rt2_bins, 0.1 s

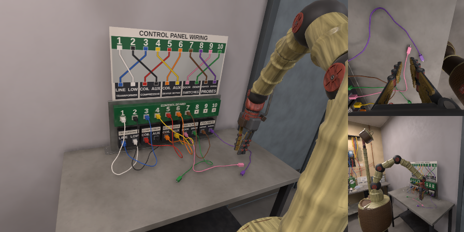R 587 -208 101, 0 9 -100, -99 -13 -1, 25. Base. Camera -116 371 612, 87 -28 -40, -27 -96 8

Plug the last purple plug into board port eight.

0 116 127 124 126 128 151 207 128 128 128
